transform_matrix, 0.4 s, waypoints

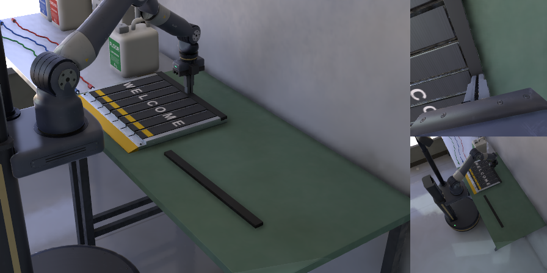R 620 135 40, 1 -1 -100, 100 -1 1, 4. Base. Camera -513 -1577 1026, 50 71 -50, 82 -57 2
matrix: 0.011 1.000 0.005 0.620 1.000 -0.011 -0.006 0.135 -0.006 0.006 -1.000 0.040; gripper: 0.004
base: 0.000 0.000 0.000

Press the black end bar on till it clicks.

matrix: 0.011 1.000 0.005 0.620 1.000 -0.011 -0.006 0.135 -0.006 0.005 -1.000 0.031; gripper: 0.007
